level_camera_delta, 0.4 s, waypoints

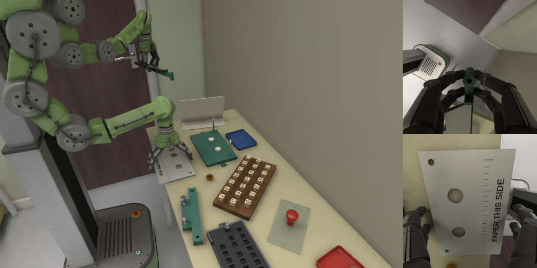R -158 699 830, 0 100 0, -94 0 -34, 126, tips 18 -85 140, 18 85 140, -18 84 140, -18 -85 140. L -307 505 1421, 0 100 0, 67 0 74, 11, tips 19 13 145, 18 -14 145, -18 -14 145, -18 13 146. Base. Camera 1514, -2 57 82, 100 4 0

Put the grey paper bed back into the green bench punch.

R500506500500500500500t500500500i500500500m500500500r500499500 L500499500499500499489t499472485i500541474m500545463r500454462 B500500500
